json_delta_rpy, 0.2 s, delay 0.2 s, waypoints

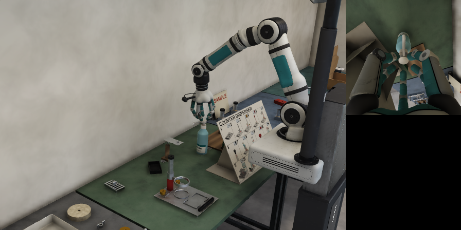R 538 -34 208, -6 -12 -99, 13 -98 11, 40, tips 0 -28 146, 26 -8 147, 16 22 146, -16 22 146, -27 -8 146. Base. Camera -439 1542 943, 55 -75 -37, -79 -61 3

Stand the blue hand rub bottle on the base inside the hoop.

{"arm": {"position": {"x": 1.2, "y": -2.1, "z": -44.4}, "rotation": {"roll": 0.0, "pitch": -0.1, "yaw": 0.0}, "thumb": {"thumb_x": 0.0, "thumb_y": -0.1, "thumb_z": 0.0}, "index": {"index_x": 0.1, "index_y": 0.0, "index_z": 0.0}, "middle": {"middle_x": 0.0, "middle_y": 0.1, "middle_z": 0.0}, "ring": {"ring_x": 0.4, "ring_y": 0.0, "ring_z": 0.0}, "little": {"little_x": -0.1, "little_y": 0.0, "little_z": 0.0}}, "base": {"forward": -0.2, "left": 0.7, "turn_left": 0.0}}
